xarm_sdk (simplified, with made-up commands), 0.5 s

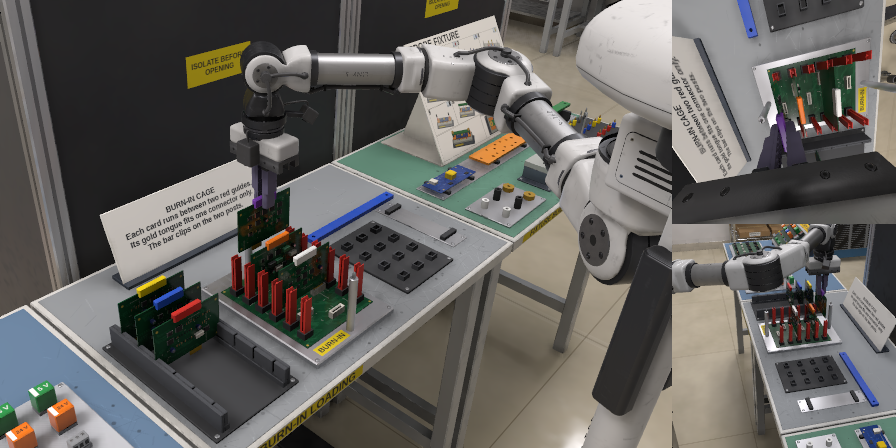R 755 217 176, 0 0 -100, -96 -27 0, 8. Base. Camera -121 686 737, 70 -49 -52, -55 -83 5
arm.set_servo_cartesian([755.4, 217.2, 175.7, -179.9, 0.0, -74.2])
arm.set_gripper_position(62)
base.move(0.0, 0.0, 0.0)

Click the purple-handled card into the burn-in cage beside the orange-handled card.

arm.set_servo_cartesian([755.5, 218.2, 156.0, -179.4, 0.0, -74.6])
arm.set_gripper_position(0)
